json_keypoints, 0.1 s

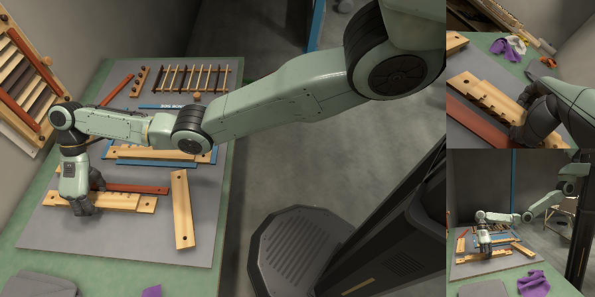R 575 441 45, -1 1 -100, -58 82 2, 44, tips 20 24 148, 31 87 149, 8 87 149, -13 48 75. Base. Camera 16 401 746, 44 -38 -81, -74 -66 -10
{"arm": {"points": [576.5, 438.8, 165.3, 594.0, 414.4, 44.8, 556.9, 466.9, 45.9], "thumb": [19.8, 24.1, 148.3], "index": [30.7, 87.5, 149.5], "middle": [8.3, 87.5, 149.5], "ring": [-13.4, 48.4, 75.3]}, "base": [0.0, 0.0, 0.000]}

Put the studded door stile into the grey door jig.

{"arm": {"points": [576.6, 438.0, 192.1, 589.6, 419.5, 71.7, 561.4, 460.1, 72.6], "thumb": [21.7, 49.3, 142.5], "index": [29.7, 74.4, 146.9], "middle": [7.2, 74.5, 145.8], "ring": [-13.5, 48.4, 72.3]}}
